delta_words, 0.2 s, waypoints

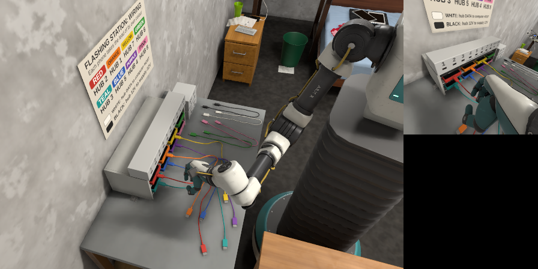R -50 845 502, -48 87 -14, -23 3 97, 11, tips 17 29 107, 18 65 108, 6 43 74, -10 41 66, -22 39 60. Base. Camera 1768, 0 76 65, 100 0 0

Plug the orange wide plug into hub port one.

R right 1 down 4 away 1 ccw 2 close 1t500500500i500500500m500500500r500500500l501500499 B500500500
